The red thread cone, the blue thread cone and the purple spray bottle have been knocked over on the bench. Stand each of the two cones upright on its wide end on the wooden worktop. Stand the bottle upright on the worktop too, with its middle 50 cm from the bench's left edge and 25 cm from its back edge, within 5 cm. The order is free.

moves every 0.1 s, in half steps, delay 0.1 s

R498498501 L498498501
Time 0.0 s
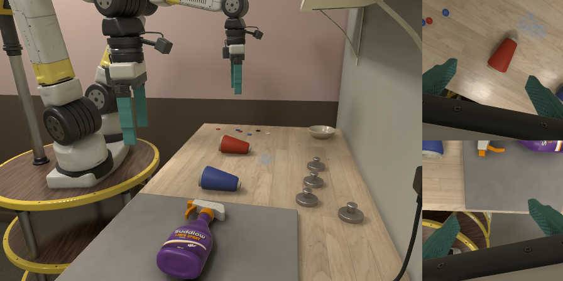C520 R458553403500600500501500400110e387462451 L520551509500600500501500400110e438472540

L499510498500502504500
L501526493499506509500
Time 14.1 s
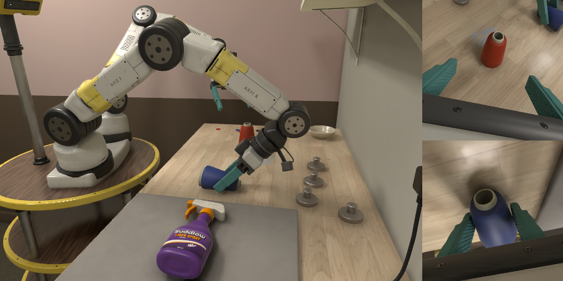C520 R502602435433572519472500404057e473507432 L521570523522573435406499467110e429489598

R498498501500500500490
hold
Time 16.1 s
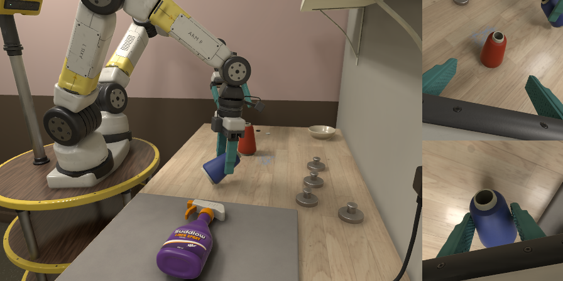C520 R506593441494600498536500407057e436474438 L521570523522573435405499467110e429489598

R504492516512476476500
R502492516514476477500
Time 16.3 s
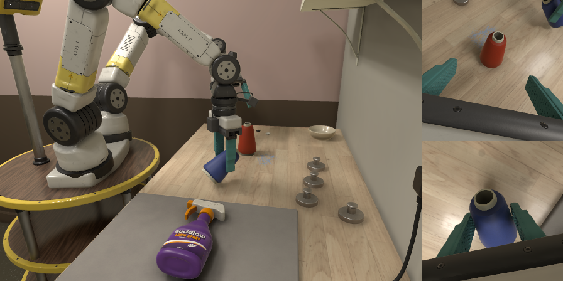C520 R507592442501600500543500410057e434473438 L521570523522573435405499467110e429489598

R502492516515476479500
R502494516515476479500
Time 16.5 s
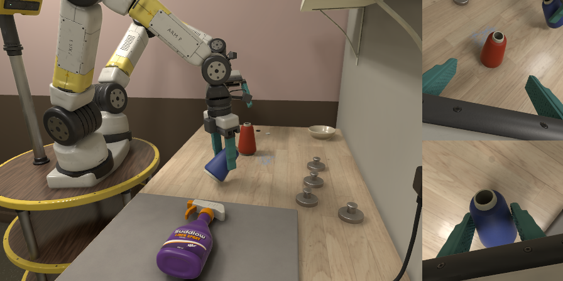C520 R507591444510599506551500414057e429471437 L521570523522573435405499467110e429489598

R500494517515476479500
R500492517517476478500
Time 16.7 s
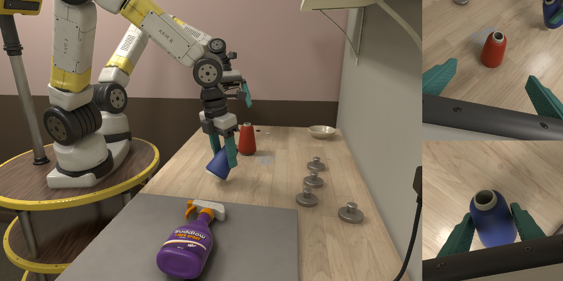C520 R508591446517598513559501419057e426470435 L521570523522573435405499467110e429489598

R500494517518476480500
R500494517519476482500
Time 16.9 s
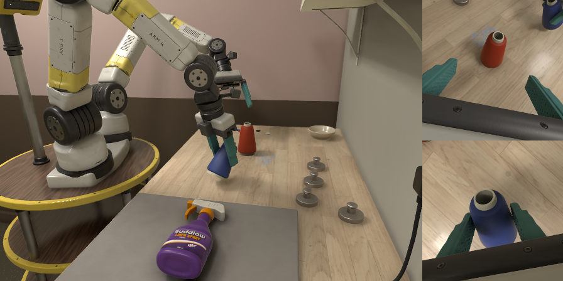C520 R508590448523595521566500425057e423470433 L521570523522573435405499467110e430489598

R499494518521476483500
R497496519521476483500e495520446
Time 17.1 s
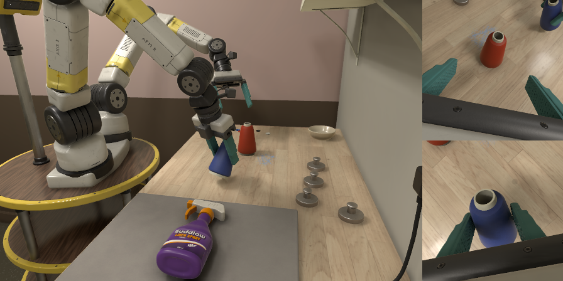C520 R508590450528591530573500431057e422471430 L521570523522573435405499467110e430489598

R499496518521476483500
R498496516522474485500
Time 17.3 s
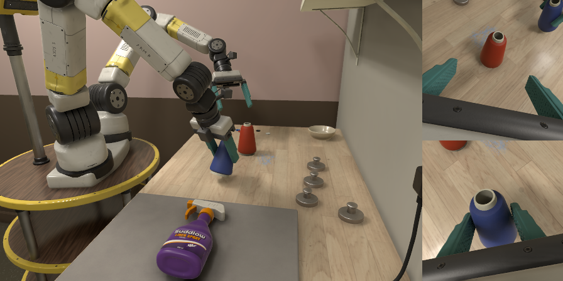C520 R508589453531586542580500440057e420474421 L521570523522573435405499467110e430489598

R496496517522474485500
R495498519524476486500
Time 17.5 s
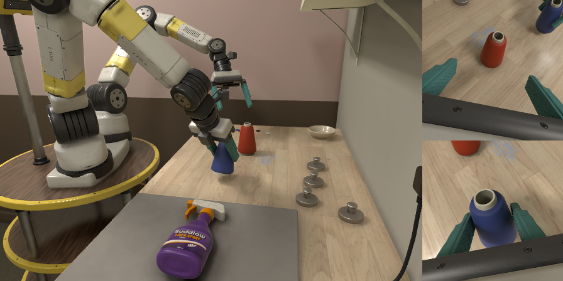C520 R508589454531581549584500446057e421476418 L521570523522573435405499467110e430489598

R494498517525476488500
R496500512522478489500
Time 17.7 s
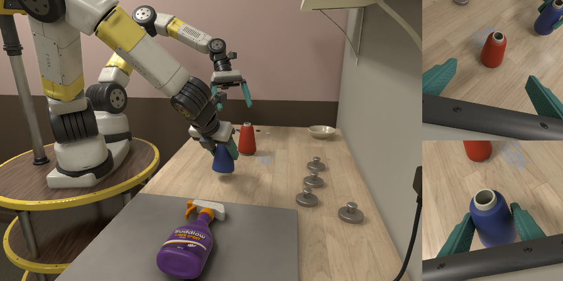C520 R508589456530575559589500455057e421480411 L521570523522573435405499467110e430489598

R496502512519482493500
R496504510515486494500
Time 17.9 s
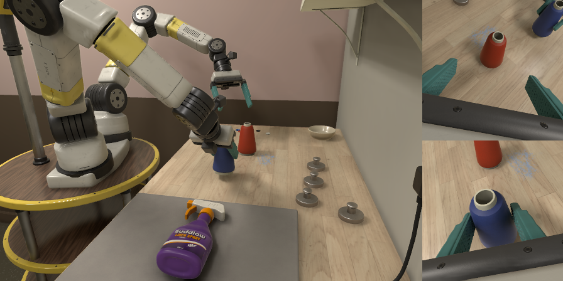C520 R508589458527568568593500463057e422486403 L521570523522573435406499467110e429489598

R494504507513488495500
R495504504510492498500
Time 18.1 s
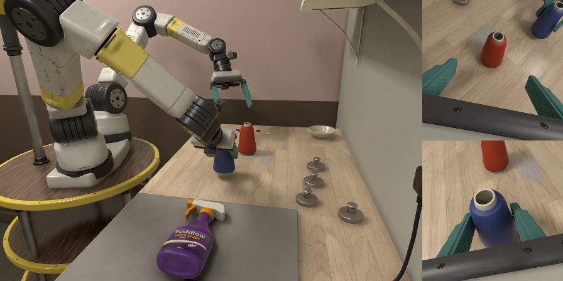C520 R508590459525563573595500468057e423490399 L521570523522573435406499467110e429489598

R497504503506494500500
R497502503504496499500
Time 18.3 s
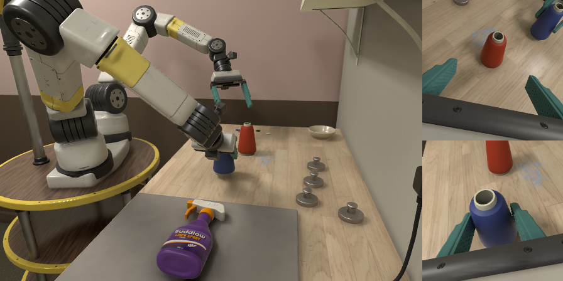C520 R507591459522559577596501472057e425494395 L521570523522573435406499467110e429489598

hold
hold
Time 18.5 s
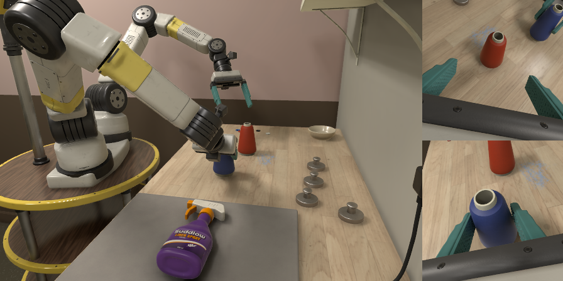C520 R507591460522558578596500473057e425495395 L521570523522573435406499467110e429489598

hold
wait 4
R498502501
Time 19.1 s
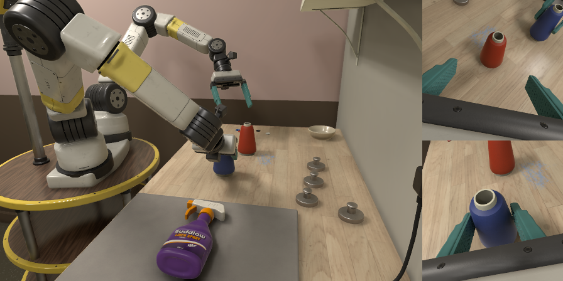C520 R507591460522558578596500473057e425495394 L521570523522573435406499467110e429489598

R498506501
R498508501
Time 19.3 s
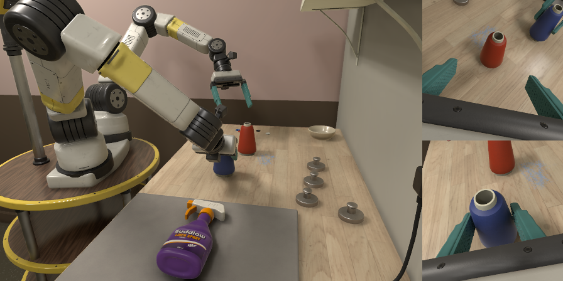C520 R507592460522558578596500473057e425496394 L521570523522573435406499467110e429489598

R498508501
R498510501
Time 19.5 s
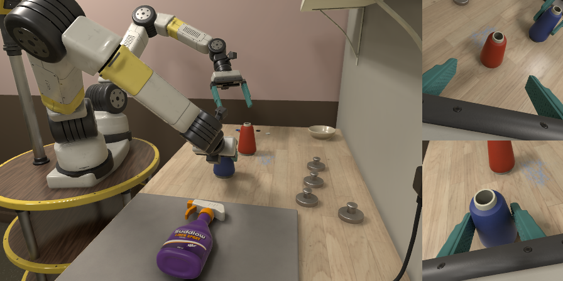C520 R507593460522558578596500473057e426496394 L521570523522573435406499467110e429489598

R498498501
hold
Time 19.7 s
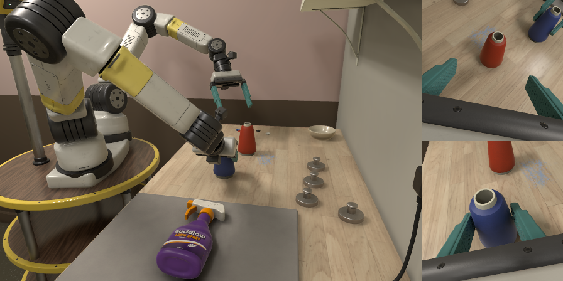C520 R507593460522558578596500473057e426496394 L521570523522573435406499467110e430489598

R498498501
hold
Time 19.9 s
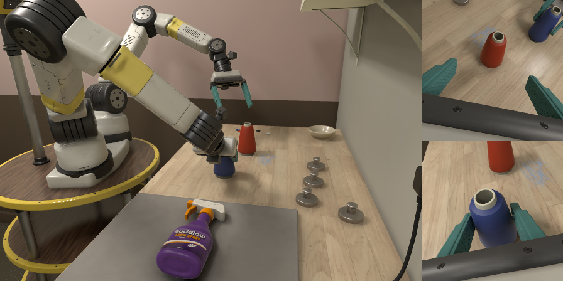C520 R507593460522558578596500473057e426496394 L521570523522573435406499467110e430489598

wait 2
R498498501500500500540
R498498501500500500540
R498498501500500500540
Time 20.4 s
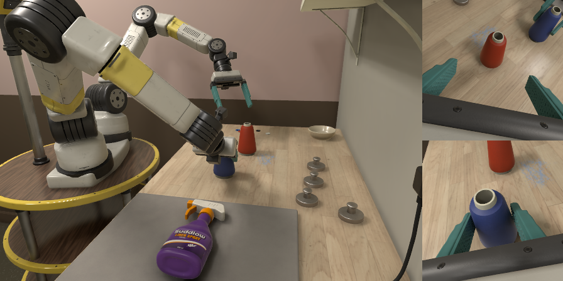C520 R507593460522558578596500473057e426496394 L521570523522573435406499467110e429489598

R498498501500500500540
R497500499499500498537
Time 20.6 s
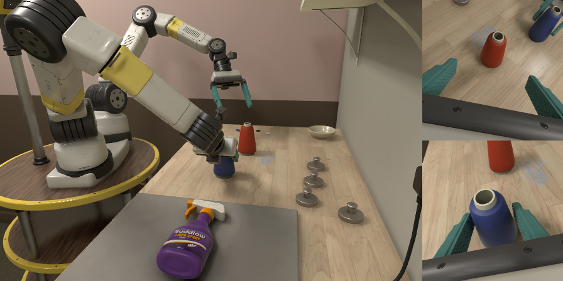C520 R507593460522558578596500473084e426496394 L521570523522573435406499467110e429489598

hold
R498498501500500500500
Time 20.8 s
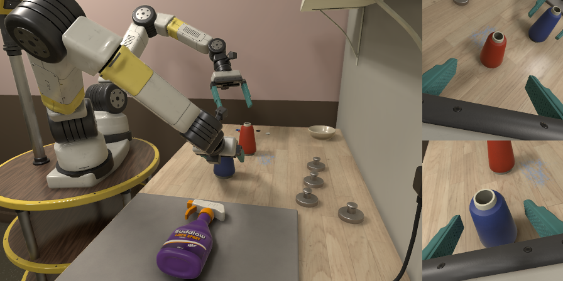C520 R507593460522558578596500473097e426496394 L521570523522573435406499467110e429489598

hold
hold
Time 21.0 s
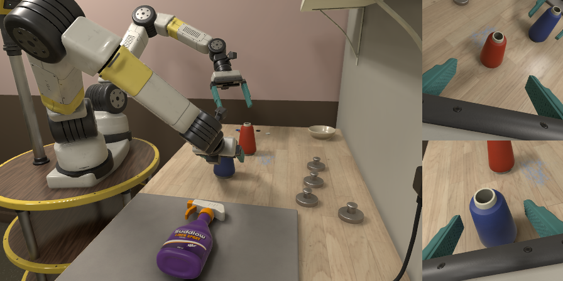C520 R507593460522558578596500473100e426496394 L521570523522573435406499467110e429489598

hold
R497498499
R493490488496500501500
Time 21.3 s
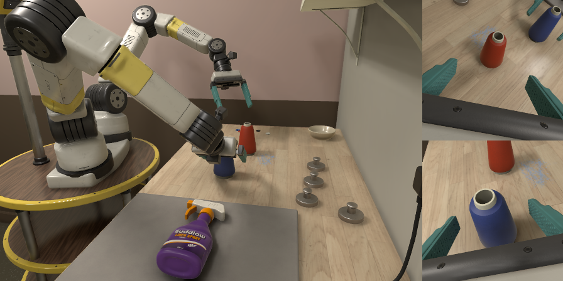C520 R507593460522558578596500473110e426496394 L521570523522573435406499467110e429489598

R490482474492500501500
R489478461486500503500
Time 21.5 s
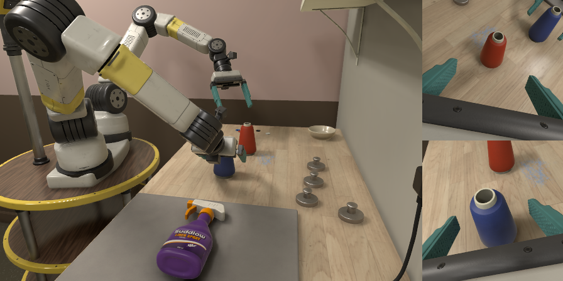C520 R507591458522560577596500473110e424493396 L521570523522573435405499467110e429489598

R485478452479500506500
R485482446473500507500
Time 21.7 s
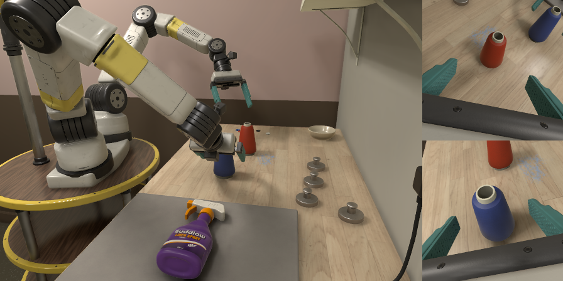C520 R506590454521563574596500473110e423491398 L521570523522573435405499467110e429489598

R484484440469500508500
R485488435467500509500
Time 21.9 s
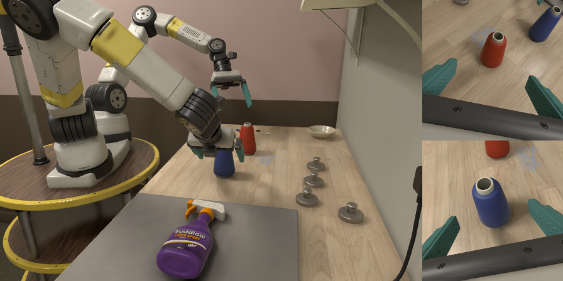C520 R504588448520571567596499473110e421485404 L521570523522573435405499467110e429489598

R484490433467498509500
R482492429465498510500
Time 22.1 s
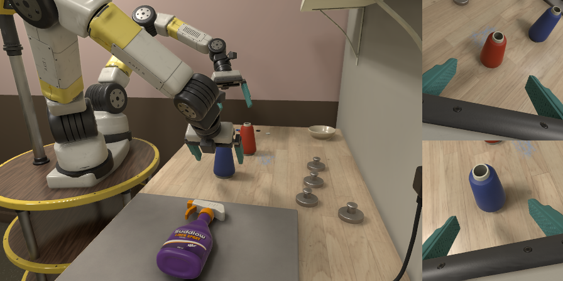C520 R503586441517580558596499473110e420480410 L521570523522573435406499467110e429489598

R482492428465500510500
R483492425467500509500
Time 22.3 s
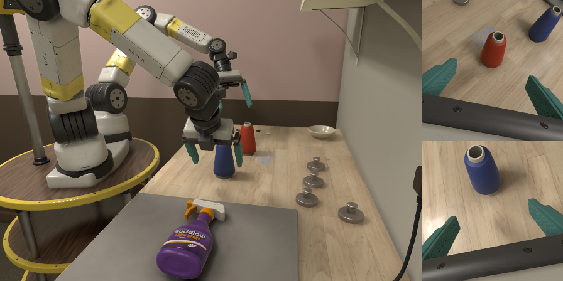C520 R501585433513587547596499473110e419477414 L521570523522573435406499467110e430489598

R484492422467500509500
R483492421465500510500
